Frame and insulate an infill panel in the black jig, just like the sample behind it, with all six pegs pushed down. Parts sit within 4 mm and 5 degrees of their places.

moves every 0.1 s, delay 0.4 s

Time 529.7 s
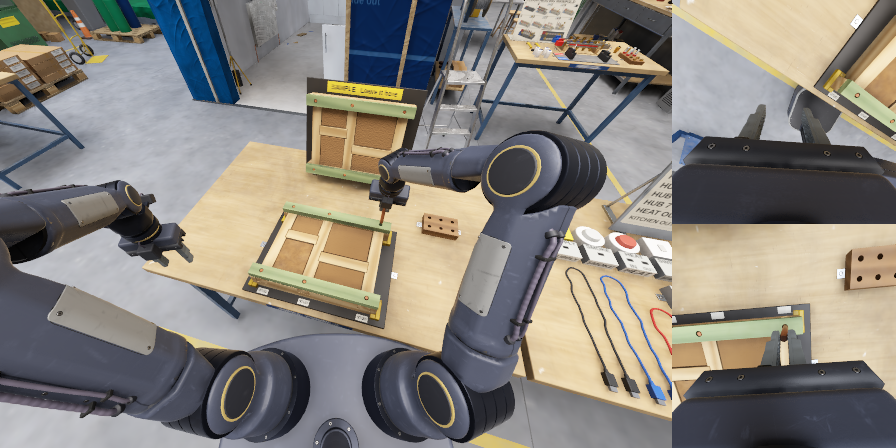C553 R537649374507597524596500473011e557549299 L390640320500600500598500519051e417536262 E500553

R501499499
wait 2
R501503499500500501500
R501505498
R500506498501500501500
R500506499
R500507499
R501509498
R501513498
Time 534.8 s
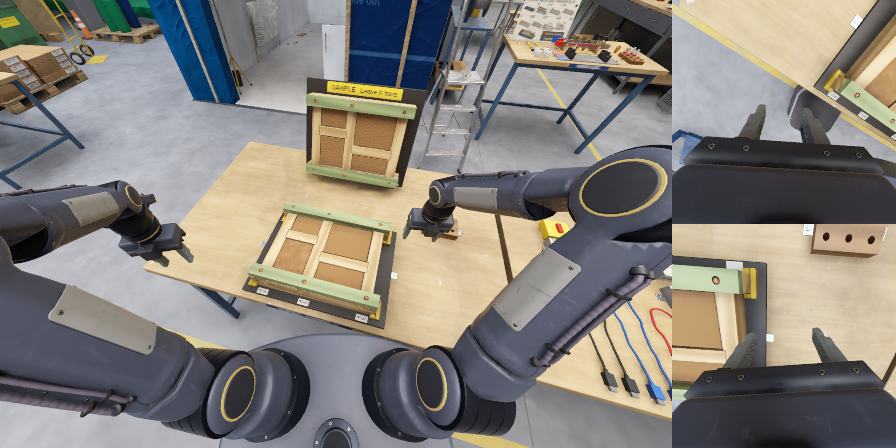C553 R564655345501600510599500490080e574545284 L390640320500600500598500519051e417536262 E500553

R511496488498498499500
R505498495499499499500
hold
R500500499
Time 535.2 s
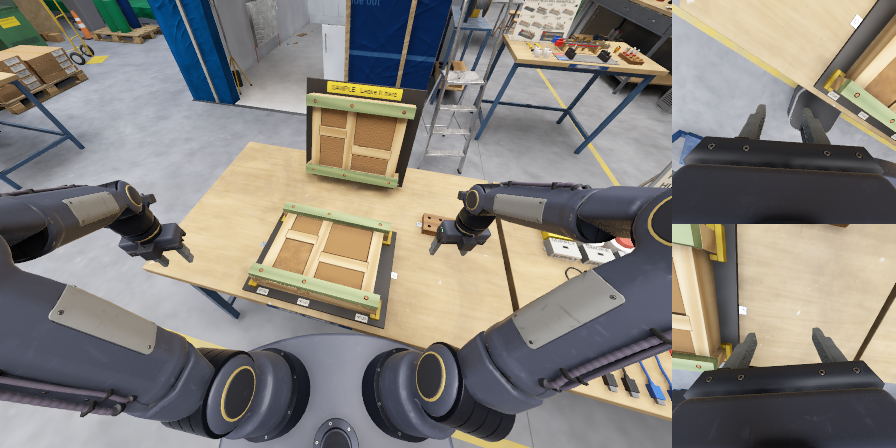C553 R579650330500600501600501498080e579541269 L390640321500600500598500519051e417536262 E500553

hold
hold
hold
hold
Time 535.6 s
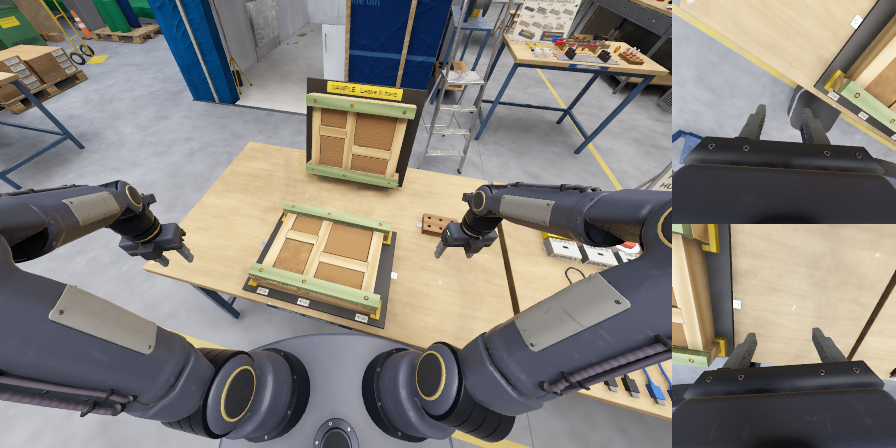C553 R580650329500600500600500499080e579541268 L390640320500600500598500519051e417536262 E500553

hold
hold
hold
hold
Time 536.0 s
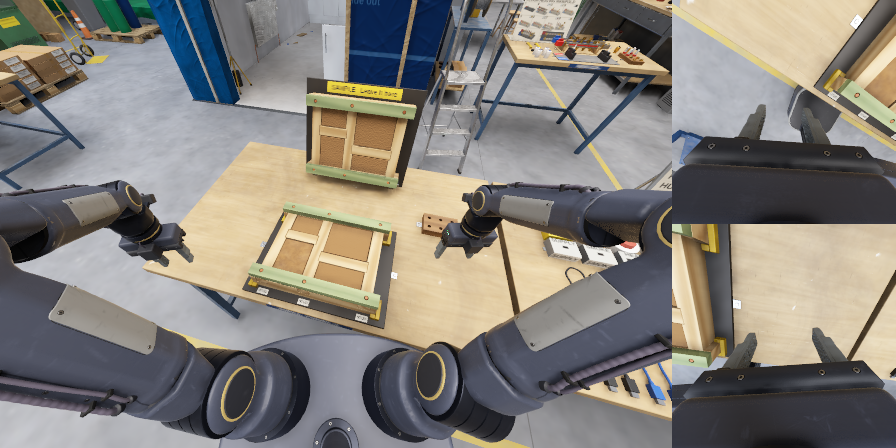C553 R580650329500600500600500499080e579541269 L390640320500600500598500519051e417536262 E500553

hold
hold
hold
hold
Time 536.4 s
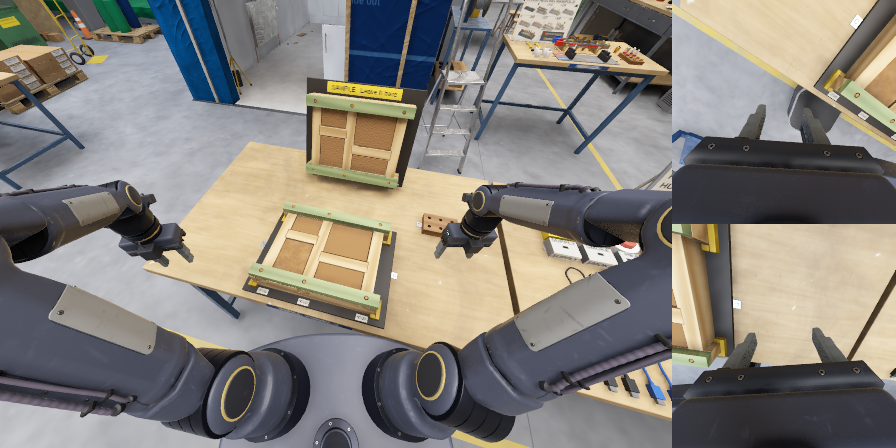C553 R580650329500600500600500499080e579541269 L390640320500600500598500519051e417536262 E500553

done
